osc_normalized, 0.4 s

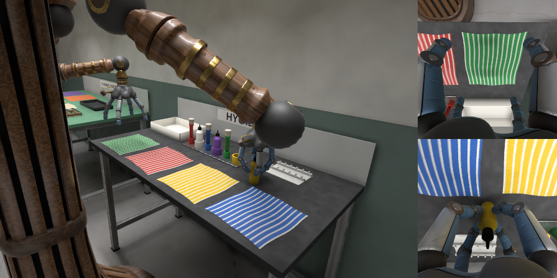R 608 -292 62, 0 0 -100, 71 70 0, 35, tips 0 -27 178, 27 0 178, 0 28 178, -26 0 178. L 420 451 169, 0 0 -100, -71 71 0, 195, tips 0 110 179, 110 0 179, 0 -110 179, -110 0 179. Base. Camera -211 -835 529, 67 67 -33, 71 -70 2

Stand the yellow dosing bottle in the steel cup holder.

[0.000, 0.000, 0.013, 0.000, 0.000, 0.000, 0.80, 0.000, 0.000, 0.000, 0.000, 0.000, 0.000, 0.000, 0.000, 0.000, 0.000, 0.000, 0.000, 0.000, 0.000, 0.000, 0.000, 0.000, 0.000, -1.00, 0.000, 0.000, 0.000, 0.000, 0.000, 0.000, 0.000, 0.000, 0.000, 0.000, 0.000, 0.000, 0.000, 0.000, 0.000]
